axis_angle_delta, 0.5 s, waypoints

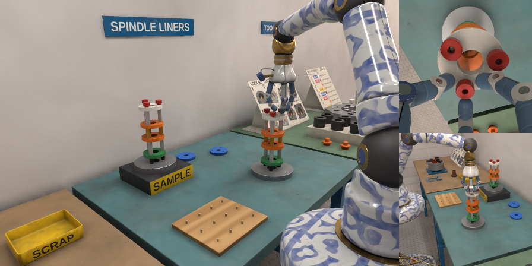R 470 -314 1061, 0 -1 -100, 65 -76 0, 28, tips 0 -22 147, 19 11 147, -19 11 147. Base. Camera -55 589 1289, 69 -66 -29, -70 -71 -4

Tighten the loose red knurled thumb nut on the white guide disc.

position: -0.1 -0.1 -0.1; rotation: 0.00 0.00 1.00 62.9; thumb: 0.0 0.0 0.0; index: 0.0 0.0 0.0; middle: 0.0 0.1 0.0
